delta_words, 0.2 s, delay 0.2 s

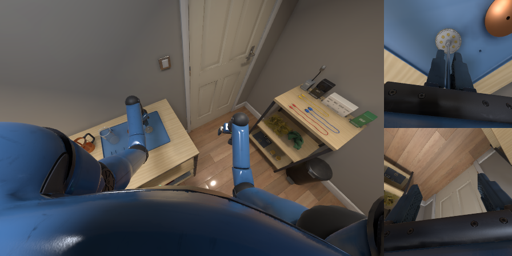R 224 715 386, 0 98 20, -100 -2 9, 94. L -335 772 500, 0 100 0, -86 0 51, 15. Base. Camera 1749, 0 86 51, 100 0 0

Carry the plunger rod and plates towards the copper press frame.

R right 0 L right 1 up 18 away 3 tipaway 9 ccw 4 tipright 5 B500500500
